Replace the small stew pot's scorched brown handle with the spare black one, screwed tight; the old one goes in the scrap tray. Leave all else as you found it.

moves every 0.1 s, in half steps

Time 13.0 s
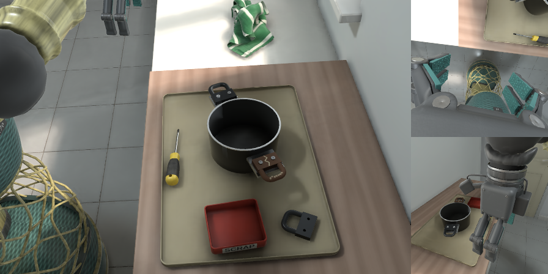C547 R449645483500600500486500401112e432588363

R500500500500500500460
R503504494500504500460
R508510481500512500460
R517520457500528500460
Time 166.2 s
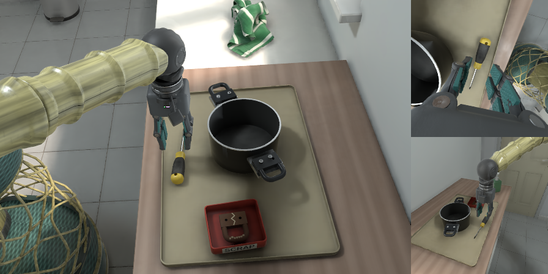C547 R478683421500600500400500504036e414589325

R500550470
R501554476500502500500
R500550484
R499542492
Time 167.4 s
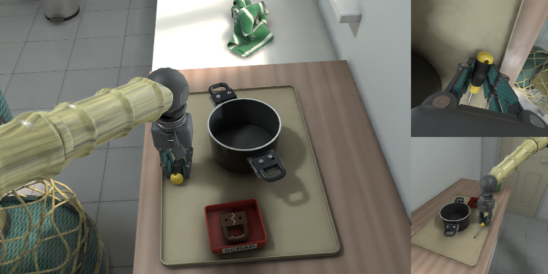C547 R478700415500600500400500506028e417596322

hold
hold
hold
hold
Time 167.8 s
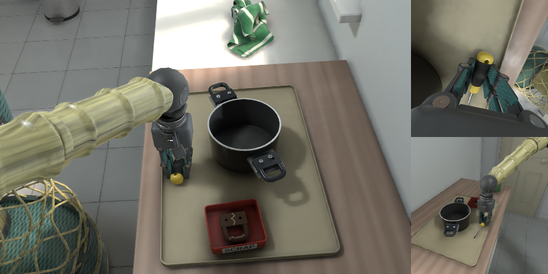C547 R478700415500600500400500506028e417596322

hold
hold
hold
R500486502
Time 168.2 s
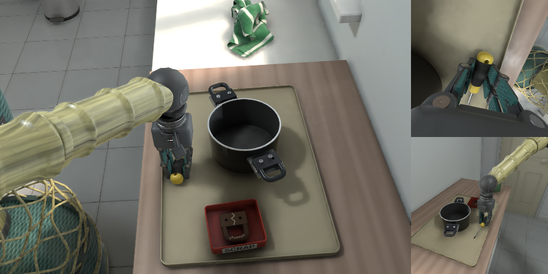C547 R478700415500600500400500506028e417596322

R500472500500498500500
R502458500494490501500
R504452497486478500500
R508454497477460497500
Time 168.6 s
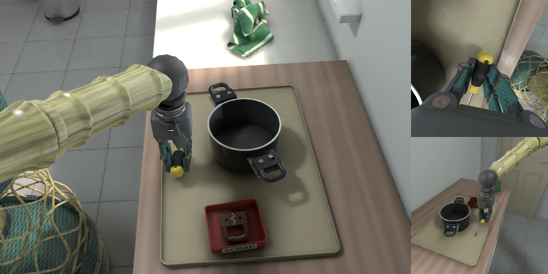C547 R478693415500600495400500497028e416593324

R511460494469444494500
R513460492464434491500
R515460492462432487500
R515458492465430480500
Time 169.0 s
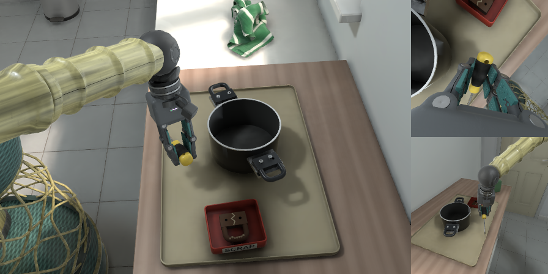C547 R481684413514595474412500453028e415585332

R515458492469428476500
R515458494472428469500
R515458494475428467500
R514458496481428466500
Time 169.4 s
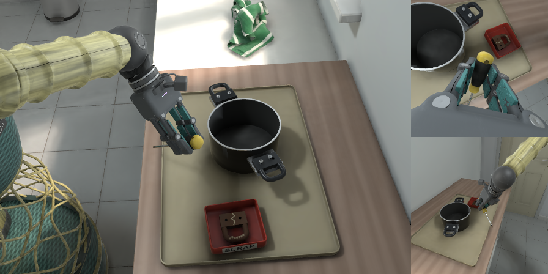C547 R485675412549582471449500414028e407578330

R514460496485430464500
R512468496491436465500
R510482499496444470505e459542415
R506508499499460478500e483550432
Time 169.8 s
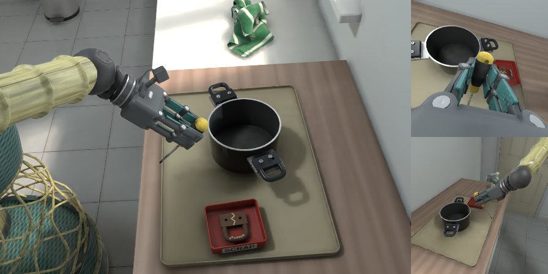C547 R488668411576564496495499400028e396581315

R504532499502476486500e502548455
R502536502e511534478
R496528503
R484514500
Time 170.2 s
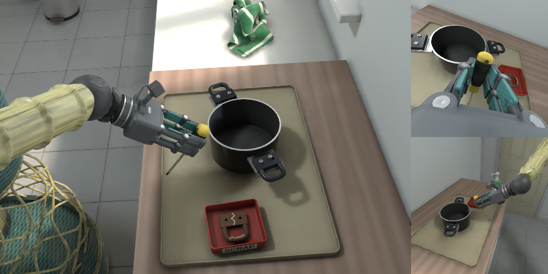C547 R488674411581559504505500400028e398589309

R474506499498500502500
R477498497499500506500
R486494498498500516500
R484488498498500531500e473466510
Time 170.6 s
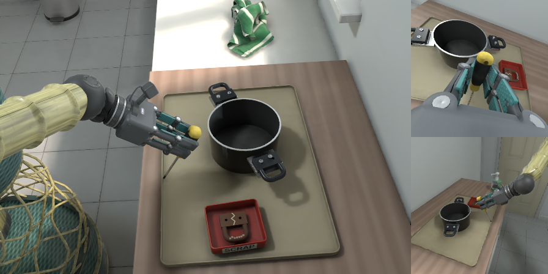C547 R484674410577563504505500400028e395586309

R476482499497500541500e476476505
R472478500498500549500e494508489
R470478500497500555500e516534480
R467482498496500561500e524526495
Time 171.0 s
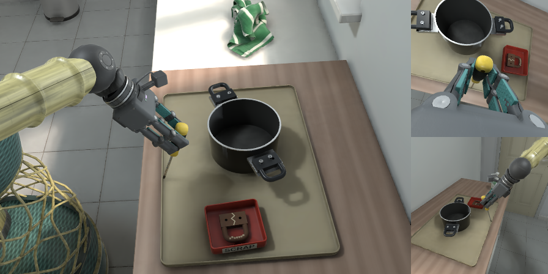C547 R478670410551586503505500400028e393587307

R464486499496500563500e523500519
R464490501496500559500e525494525
R470498500496500549500e531504520
R480502499499500536500e528510514
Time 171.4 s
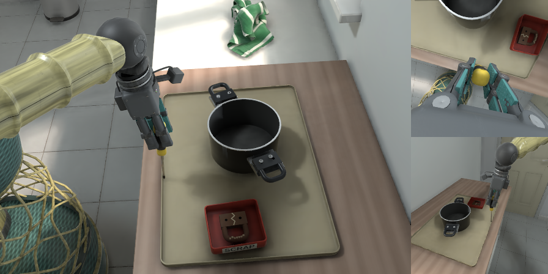C547 R470668410511599501506500400028e398587311

R488506500499500524500
R494506501498500512500
hold
R500506498500502502500
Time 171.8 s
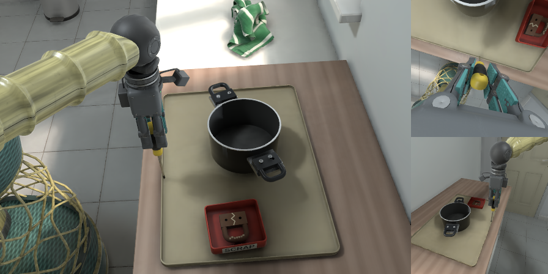C547 R469668410500600500506500400028e401588313

R500506498
hold
hold
hold
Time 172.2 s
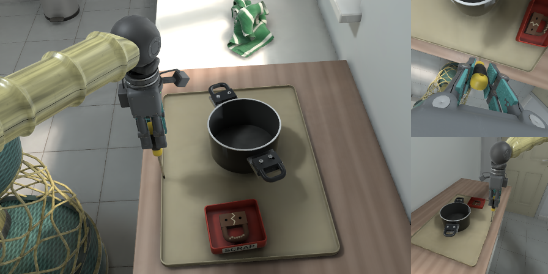C547 R468668410500600500505500400028e401588312

hold
hold
hold
hold
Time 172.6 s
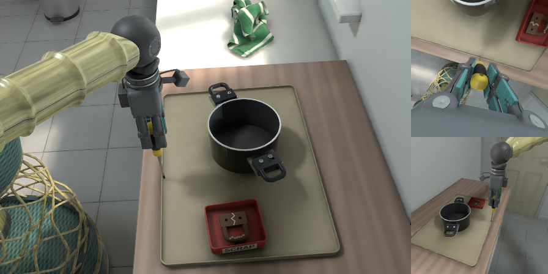C547 R468668410500600500505500400028e401588312

hold
hold
hold
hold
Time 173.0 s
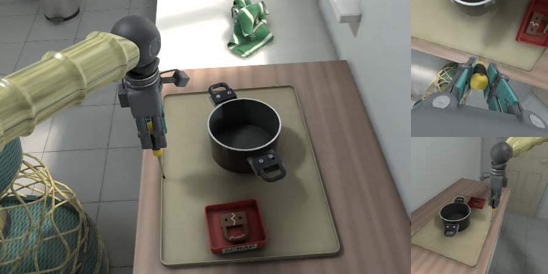C547 R468668410500600500505500400028e401588312

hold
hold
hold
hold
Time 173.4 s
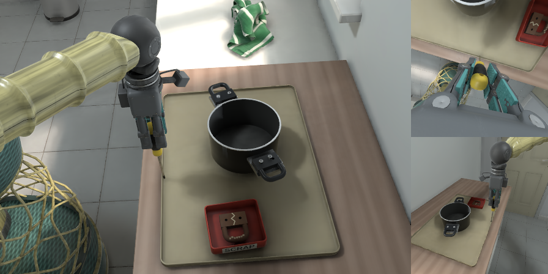C547 R468668410500600500505500400028e401588312

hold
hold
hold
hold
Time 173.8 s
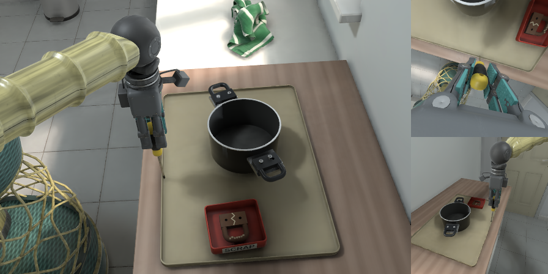C547 R468668410500600500505500400028e401588312

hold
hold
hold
R502492500500500500490
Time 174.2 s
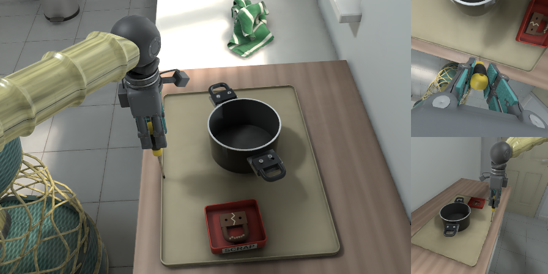C547 R468668410500600500505500400028e401588312

R508476499500506500500
R526462497498522500500
R548458494498540500500
R578452492500564498500
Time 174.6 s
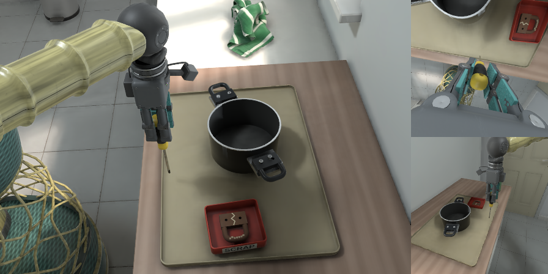C547 R474661409499600500489500401027e401585315

R597446487500584498500
R607442486500592500500e519460566
R611442487498596498500
R611442487498596498500
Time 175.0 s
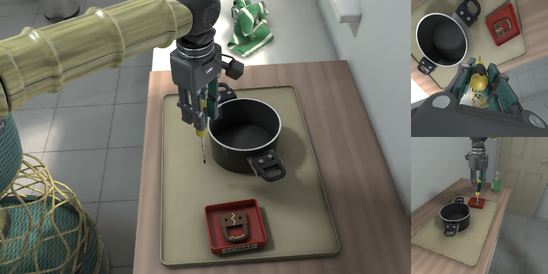C547 R496649406499600500430499429027e406578329

R609442488498596498500
R601450487499588496500
R589464488497578496500e532490573
R565498491498556498500e527500553
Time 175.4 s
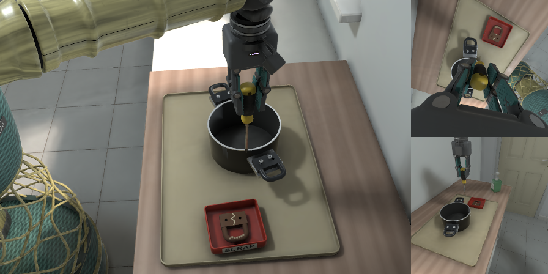C547 R518638403499600501401499487027e413575345

R540528497498534498500
R518538498500516498500
R504528499
R498514500
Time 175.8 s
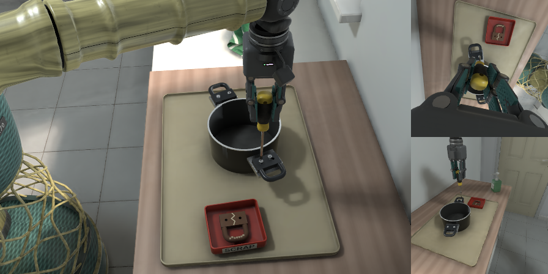C547 R523644403500600500400500503027e417576348

hold
hold
hold
hold
R501502506
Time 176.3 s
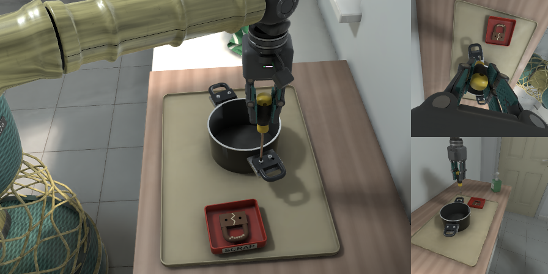C547 R523645403500600500400500502027e417577348

R501504510
R501504508
R500502502500502500500
R500506500500510500500
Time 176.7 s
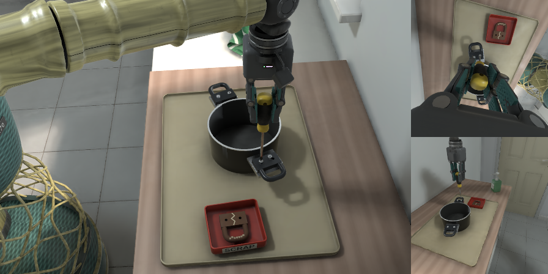C547 R524646404500600500400500504027e417577349

R500512500500524500500
R500510500500556500500e493482521
R502508498500590500500e487470538
R502506498500606500500
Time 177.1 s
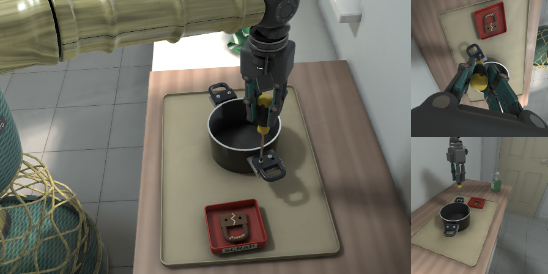C547 R524647404500600501414500551027e416573353

R502506498498610500500
R499506496498610500500e487470554
R499506496498610502500
R500506498500610502500e488472562
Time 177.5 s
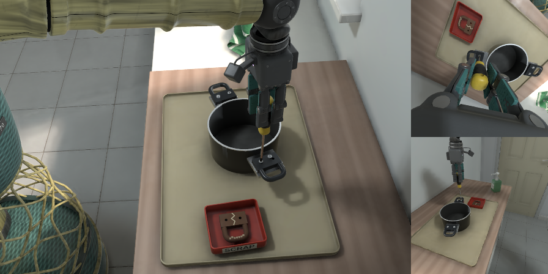C547 R524647403500600501479499598027e413567363

R499506496500610500500
R497506496498608500500
R497504496498606502500
R498504498498606502500e496492533
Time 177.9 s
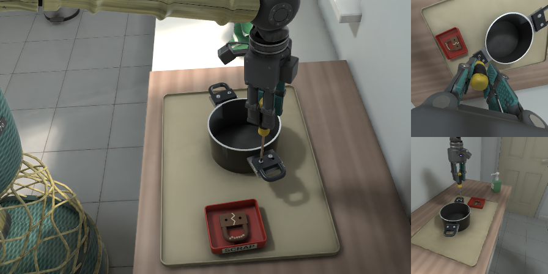C547 R524647403501600501557499582027e410562375

R498506498498604502500e499498510
R497506496500604500500e500500502
R496504497500604500500e500500498
R496498499500586502500e501502490
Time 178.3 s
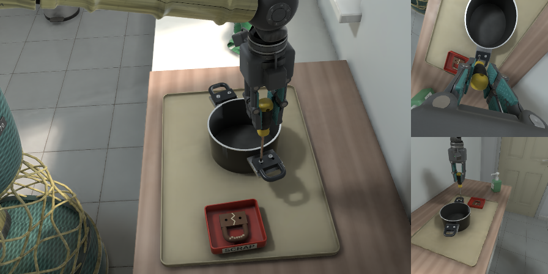C547 R524647403501600500598499520027e409561376

R498490500500562502500e503504479
R498488500500508502500e510516450
R500494502500446502500e514526438
R504500499500410500500
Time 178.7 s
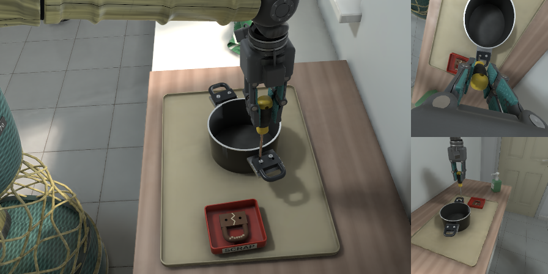C547 R524646402500600500595500531027e411564367

R504500501500394500500
R503498504500386500500
R503498504500386500500
R503500504500388500500e517532457
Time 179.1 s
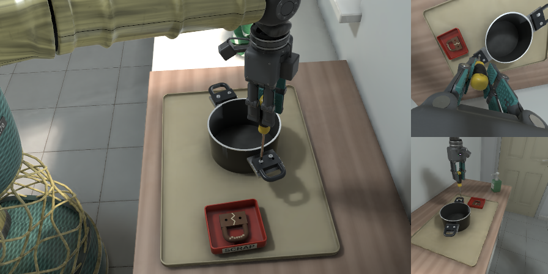C547 R524646403500600500540500591027e415572355

R501500504500388500500
R499498504500386500500
R499500504500388502500
R499502504500388502500
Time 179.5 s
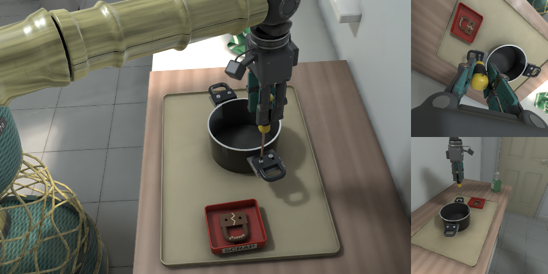C547 R524645404500600500457500591027e418579346

R499500504500390500500e515530474
R498500502500392500500
R496498503500396500500
R498500502500404500500
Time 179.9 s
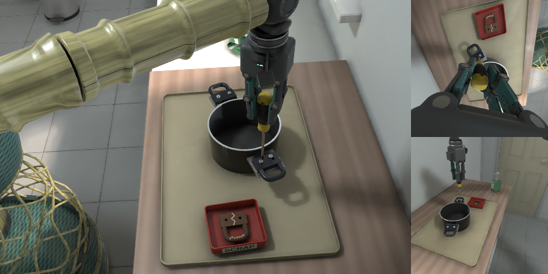C547 R524645404500600500405500532027e421586340

R498500502500408500500e507516489
R496500503498402500500
R494498503498396500500
R498502498500394500500
